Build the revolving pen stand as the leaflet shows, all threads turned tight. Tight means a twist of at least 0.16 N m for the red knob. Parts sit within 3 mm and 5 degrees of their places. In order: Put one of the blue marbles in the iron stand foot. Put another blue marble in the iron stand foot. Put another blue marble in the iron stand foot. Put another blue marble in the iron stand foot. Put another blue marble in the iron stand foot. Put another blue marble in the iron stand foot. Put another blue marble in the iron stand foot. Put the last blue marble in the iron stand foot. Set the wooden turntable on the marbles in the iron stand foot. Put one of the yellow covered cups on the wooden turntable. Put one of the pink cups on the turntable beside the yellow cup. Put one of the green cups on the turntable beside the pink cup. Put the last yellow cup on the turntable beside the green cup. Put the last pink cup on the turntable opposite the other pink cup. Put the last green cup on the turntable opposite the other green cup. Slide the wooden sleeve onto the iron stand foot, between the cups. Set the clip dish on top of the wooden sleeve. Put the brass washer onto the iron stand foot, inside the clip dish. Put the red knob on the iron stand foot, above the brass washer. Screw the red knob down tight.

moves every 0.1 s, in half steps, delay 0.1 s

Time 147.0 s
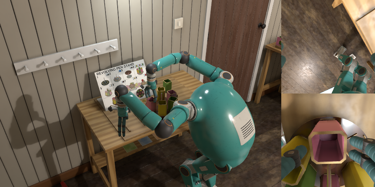C534 R512762641499600500448500586065t500458646i512541647m488540647e573707684 L471744544500600500515500599126t500575645i512426647m488426647e523715500

R523436547
R534454575m500502500
R544478597500502500500
R551502612e566502583
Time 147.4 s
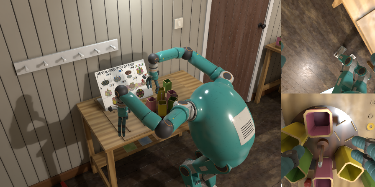C534 R516749651499600500449499586070t500455646i512543647m488543647e579701691 L471744544500600500515500599126t500575645i512426647m488426647e523715500

R554520615e573510583
R553530613499502498500e573520577
R552534613e572524568
R550536608
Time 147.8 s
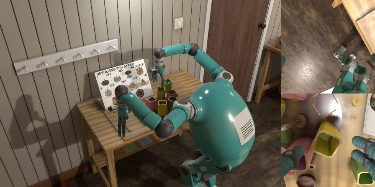C534 R528752675499600499450500586071t500455646i512543647m488544647e595703709 L471744544500600500515500599126t500575645i512426647m488426647e523715500

R548534604502502499500
R549534606
R548534608
R543530595e560520528
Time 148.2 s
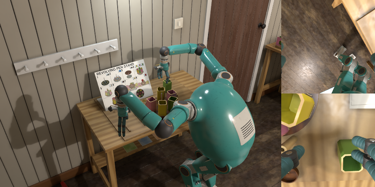C534 R539760699499600500451500587071t500455646i512543647m488544647e611710721 L471744544500600500515500599126t500575645i512426647m488426647e523715500

R535522579500502500500e549512519
R524510553e531506510
R515502531
R505516513
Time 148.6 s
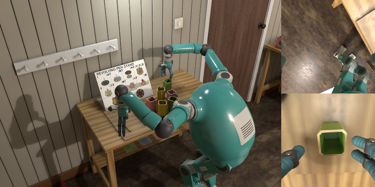C534 R547765716499600500452500587071t500455646i512543647m488544647e621713726 L471744544500600500515500599126t500575645i512426647m488426647e523715500

R499530504
R500526500
hold
hold
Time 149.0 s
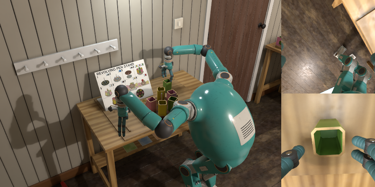C534 R548769718500600500451500587071t500455646i512543647m488544647e622715727 L471744544500600500515500599126t500575645i512426647m488426647e523715500

hold
hold
R498524501499500498500
R498544501
R498544501
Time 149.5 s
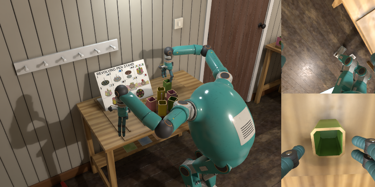C534 R548771718500600500451500587071t500455646i512543647m488544647e622716727 L471744544500600500515500599126t500575645i512426647m488426647e523715500

R498530501t500504500i500496500m500496500
R500520500t500505500i500495500m500495500
R500512500t500505500m500495500
R500506500t500505500i500495500m500495500
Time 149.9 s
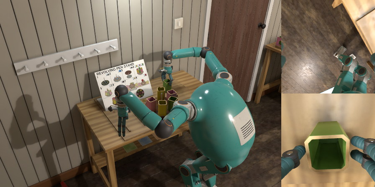C534 R548778718500600500451500587066t500458646i512541647m488541647e622720728 L471744544500600500515500599126t500575645i512426647m488426647e523715500

Rt500505500i500495500m500495500
Rt500505500i500495500m500495500
Rt500505500i500495500m500495500
Rt500501500i500499500m500499500
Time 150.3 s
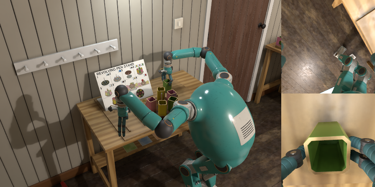C534 R548779718500600500451500587056t500463646i512536647m488536647e622720728 L471744544500600500515500599126t500575645i512426647m488426647e523715500

Rt500505499i500496499m500497499
Rt500510498i500493499m500493499
Rt500512498i500491499m500491499
hold
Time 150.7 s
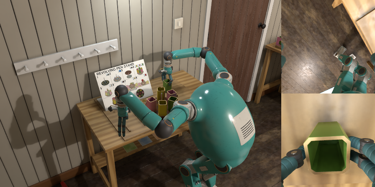C534 R548779718500600500451500587054t500464645i512535647m488535646e622720728 L471744544500600500515500599126t500575645i512426647m488426647e523715500

R500486500t500512498i500490499m500491499
R500466500
R498438501
R498410501e495458487
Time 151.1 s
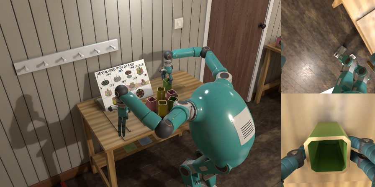C534 R548776718500600500451500587053t500464645i512535647m488535647e622719727 L471744544500600500515500599126t500575645i512426647m488426647e523715500

R498388501e492450482
R496376501e486448477
R497384499e483452476
R497400497e481458477
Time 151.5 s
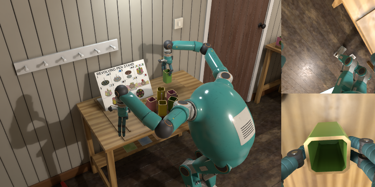C534 R547753719500600499452500588053t500464645i512535647m488535647e620709724 L471744544500600500515500599126t500575645i512426647m488426647e523715500

R486426490502498499500e471468476
R465450478502496499500e456472471
R438476462500488500500e440472461
R414498445500480500500e422484453
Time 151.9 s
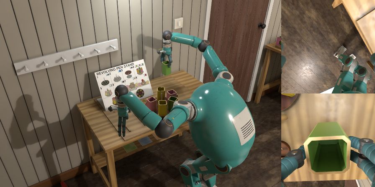C534 R543736716500600500450500587053t500464645i512535647m488535647e614701718 L471744544500600500515500599126t500575645i512426647m488426647e523715500

R405516431500472500500e410498448
R407526420500468500500
R420528407501466502500
R438530399501464502500
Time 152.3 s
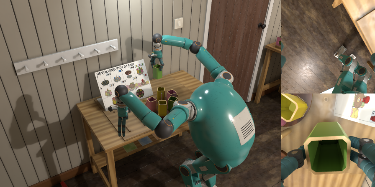C534 R524738702501600500434501575053t500464645i512535647m488535647e595700707 L471744544500600500515500599126t500575645i512426647m488426647e523715500

R456526403500468500500
R473520414500476500500
R485514425501482502500
R491512431500484500500
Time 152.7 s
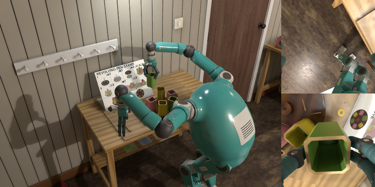C534 R513743681501600500419501558053t500464645i512535647m488535647e583702697 L471744544500600500515500599126t500575645i512426647m488426647e523715500

R492504433500488500500
R492492435498490501500
R494484451498494501500
R495484474
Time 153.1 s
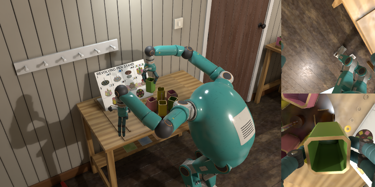C534 R511744666500600500413500550053t500464645i512535647m488535647e579702691 L471744544500600500515500599126t500575645i512426647m488426647e523715500

R499508490e501496496
R501546497
R503574501
R503586501
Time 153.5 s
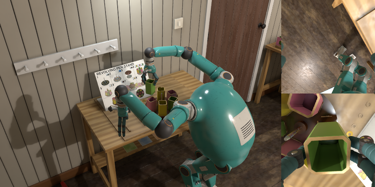C534 R511747662500600500413500549053t500464645i512535647m488535647e578702690 L471744544500600500515500599126t500575645i512426647m488426647e523715500

R502578499
R502560499
R502536499
R500514500
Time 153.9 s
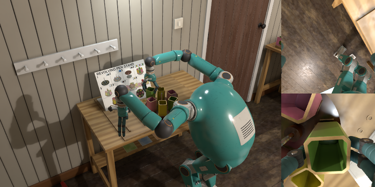C534 R511763662500600500413500549053t500464645i512535647m488535647e578710695 L471744544500600500515500599126t500575645i512426647m488426647e523715500

R500502500
R500500500
hold
R503506501
R504514501501502502500
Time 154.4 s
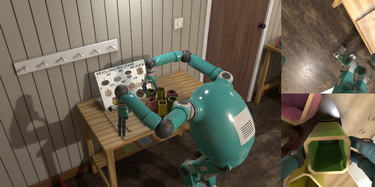C534 R511765662500600500413500549053t500464645i512535647m488535647e578711696 L471744544500600500515500599126t500575645i512426647m488426647e523715500

R504518499
R504516499
R502510499498500501500
R500506500
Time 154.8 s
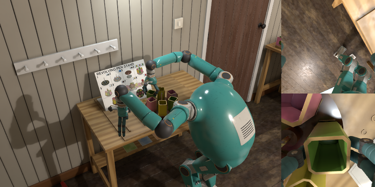C534 R512769662499600500413499550053t500464645i512535647m488535647e578712697 L471744544500600500515500599126t500575645i512426647m488426647e523715500

R500504500
hold
hold
hold
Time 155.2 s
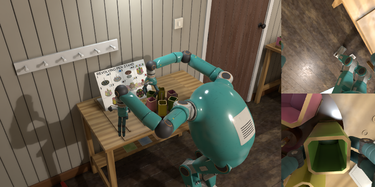C534 R512770662499600499413499550053t500464645i512535647m488535647e578713698 L471744544500600500515500599126t500575645i512426647m488426647e523715500

R497502497500496500500
R496502493500492500500
R499502496500496500500
R503502503500506500500
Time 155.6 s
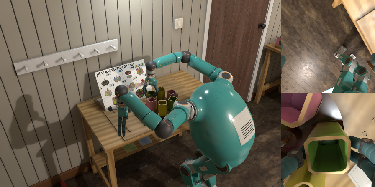C534 R512770661499600499412499547053t500464645i512535647m488535647e578713697 L471744544500600500515500599126t500575645i512426647m488426647e523715500

R505502509500512500500
R505502509500512500500
hold
hold
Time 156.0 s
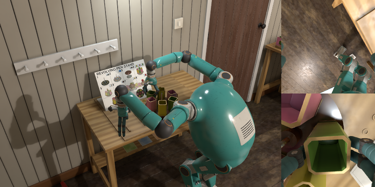C534 R512770663499600499415499553053t500465645i512535647m488535647e579713698 L471744544500600500515500599126t500575645i512426647m488426647e523715500

hold
R501502504500504500500
hold
R503502503
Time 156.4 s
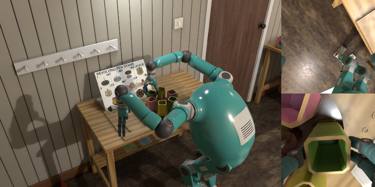C534 R513770663499600499416499554053t500465645i512535647m488535647e579713698 L471744544500600500515500599126t500575645i512426647m488426647e523715500

R501502502500502500500
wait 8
Rt500509499i500493499m500493499
Rt500503500i500497500m500498500
Rt500499500i500501500m500501500
Rt500498500i500502500m500502500
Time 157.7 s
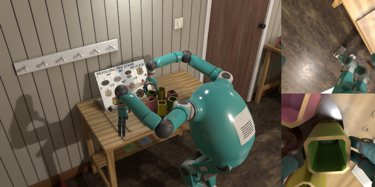C534 R513770663499600499417499555054t500464646i512535647m488535647e579713698 L471744544500600500515500599126t500575645i512426647m488426647e523715500

Rt500497500i500503500m500503500
Ri500503500m500503500
Rt500498500m500502500
hold
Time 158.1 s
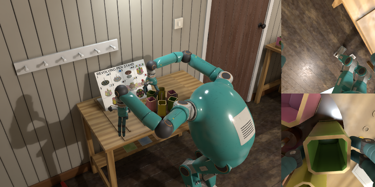C534 R513770663499600499417499555059t500461646i512538647m488538647e579713699 L471744544500600500515500599126t500575645i512426647m488426647e523715500

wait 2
Rt500498500i500502500m500502500
hold
Rt500497500i500503500m500503500
hold
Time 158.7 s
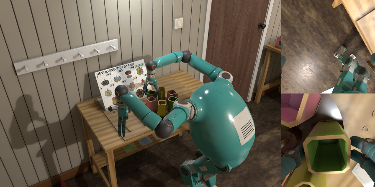C534 R513770663499600499417499555065t500458646i512540647m488540647e579713699 L471744544500600500515500599126t500575645i512426647m488426647e523715500

hold
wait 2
R500482500e502484495
R502462499
R502444499
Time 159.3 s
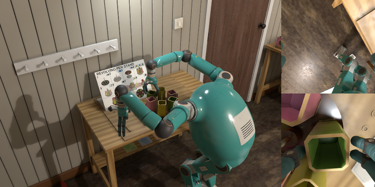C534 R513767663499600499417499555067t500457646i512542647m488542647e579711698 L471744544500600500515500599126t500575645i512426647m488426647e523715500

R502438499
R511442502
R529454505502500499500t500504500i500496500m500496500
R561478513502502499500t500512500i500488500m500488500
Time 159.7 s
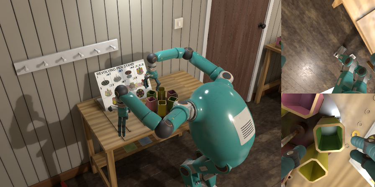C534 R515755664499600500417499555067t500457646i512542647m488542647e581705697 L471744544500600500515500599126t500575645i512426647m488426647e523715500

R592500521500504500500t500512500m500488500
R613514527499508498500t500512500i500488500m500488500e585490570
R622518528501510497500t500503499i500497499m500498499e594490565
R618520525501510497500t500507499i500494499m500495499e593496557
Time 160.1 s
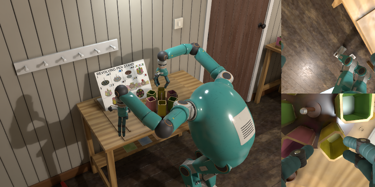C534 R535755668499600500419499559041t500470646i512529647m488529647e595702708 L471744544500600500515500599126t500575645i512426647m488426647e523715500

R610518524501508497500t500502500i500498500m500499500e588502548
R589506520499506498500t500505499i500495499m500496499e575502534
R568494515t500500501i500498500m500498500e560498522
R539494508t500503500i500498500e535496509
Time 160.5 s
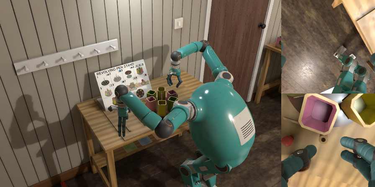C534 R557757673499600500422499563034t500474645i512525646m488526646e614702719 L471744544500600500515500599126t500575645i512426647m488426647e523715500

R516502503t500506498i500496499m500496499
R505534502t500499500i500501500m500499501
R501564502
R500570500i500502501m500501501
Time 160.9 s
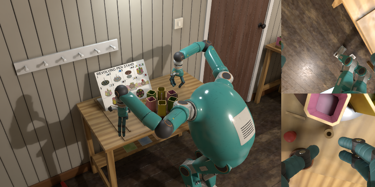C534 R561761674500600500422499563030t500477645i512524646m488524646e619703721 L471744544500600500515500599126t500575645i512426647m488426647e523715500

R500558500
R498532501
R500510500
hold
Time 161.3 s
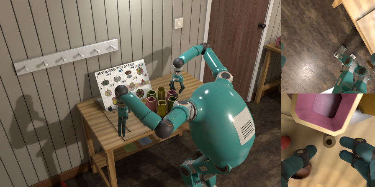C534 R561771674500600500422500563034t500474645i512525647m488525647e617709723 L471744544500600500515500599126t500575645i512426647m488426647e523715500

R500500500
R498504501
R498520501e498502501
R497536499499502498500
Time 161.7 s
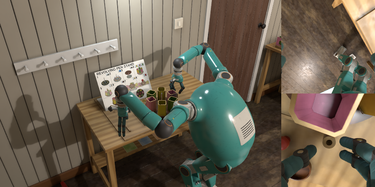C534 R561772674500600500422500563034t500474645i512525647m488525647e617709723 L471744544500600500515500599126t500575645i512426647m488426647e523715500

R498534501
R498524501t500504500i500495500m500496500
R500516500t500505500m500495500
R500512500i500494500m500495500
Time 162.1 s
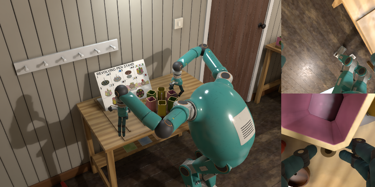C534 R561779674501600500423500564030t500476645i512523647m488523647e615711723 L471744544500600500515500599126t500575645i512426647m488426647e523715500

Rt500505500i500494500m500495500
R500502500t500505500i500495500m500495500
Rt500505500i500494500m500495500
Rt500505500i500494500m500495500
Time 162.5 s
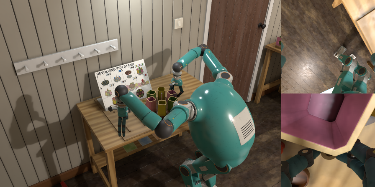C534 R561780674501600500423500564018t500482645i512517647m488517647e615712723 L471744544500600500515500599126t500575645i512426647m488426647e523715500

Rt500501500i500499500m500499500
Rt500507497i500495498m500494498
Rt500514493i500490495m500489495
Rt500519491i500485493m500485493
R500498500
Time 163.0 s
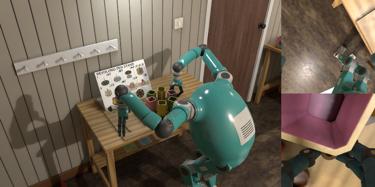C534 R561780674501600500423500564014t500484645i512514647m488516647e615712723 L471744544500600500515500599126t500575645i512426647m488426647e523715500

R500486500i500487495m500485494
R500470500
R500452500
R500436500
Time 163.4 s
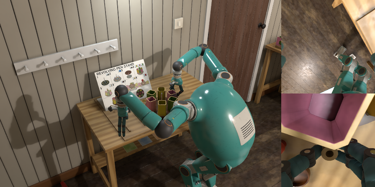C534 R561777674501600500423500564012t500484645i512512645m488516646e615711723 L471744544500600500515500599126t500575645i512426647m488426647e523715500

R502426499i500492496m500483493e513464489
R500418500e514456485
R499408498
R496404495
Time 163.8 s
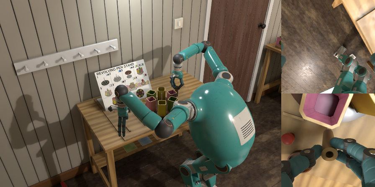C534 R561761674500600500423500564012t500484645i512511645m488516646e618703721 L471744544500600500515500599126t500575645i512426647m488426647e523715500

R480408484500498500500
R457418466
R431430447e429458442
R413440432500500500500e416460427
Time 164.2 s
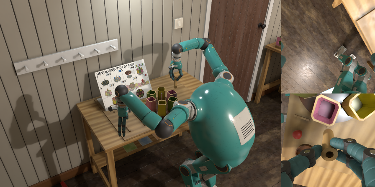C534 R556741670500600500422500563012t500484645i512511645m488516646e614695715 L471744544500600500515500599126t500575645i512426647m488426647e523715500

R410448429e414470422
R416454434e422478421
R436462450i500492498e444486435
R457474466e465490453
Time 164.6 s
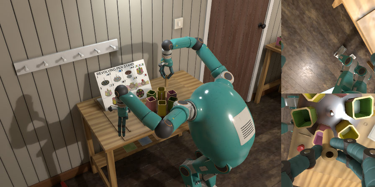C534 R537729655501600500422501563012t500484644i512511645m488516646e595688698 L471744544500600500515500599126t500575645i512426647m488426647e523715500

R478502484
R492524496
R501522502
hold
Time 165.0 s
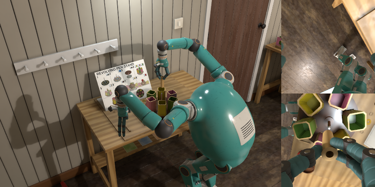C534 R531728651500600500422500563012t500484644i512511646m488516646e590688692 L471744544500600500515500599126t500575645i512426647m488426647e523715500

hold
R500500500
R498502501
R497512499503500503500
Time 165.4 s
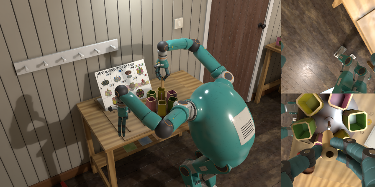C534 R531729651500600500422500563012t500484644i512511646m488516646e590689693 L471744544500600500515500599126t500575645i512426647m488426647e523715500

R497524497506500506500
R499536496
R499544498
R500538500
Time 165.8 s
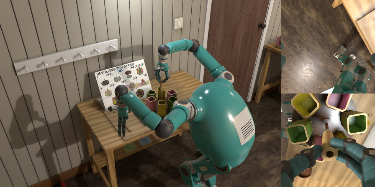C534 R531735650497600503422496563012t500484644i512511646m488516646e590690694 L471744544500600500515500599126t500575645i512426647m488426647e523715500

R500528500
R500522500
R500520500
R500518500
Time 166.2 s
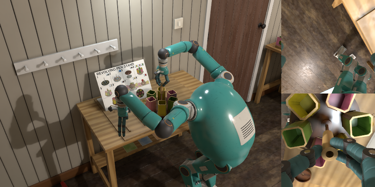C534 R531742650497600503422496563012t500484644i512511646m488516646e589693696 L471744544500600500515500599126t500575645i512426647m488426647e523715500

R500516500e500500500
R500512500
R500508500
hold
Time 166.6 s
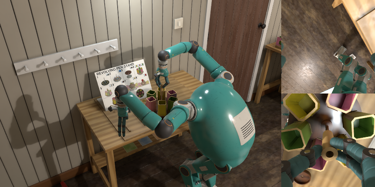C534 R531745650497600503422496563012t500484644i512511646m488516646e589693696 L471744544500600500515500599126t500575645i512426647m488426647e523715500

hold
R500500500
hold
R500506500
R500532500502500499500
R500558500i500493497m500482492
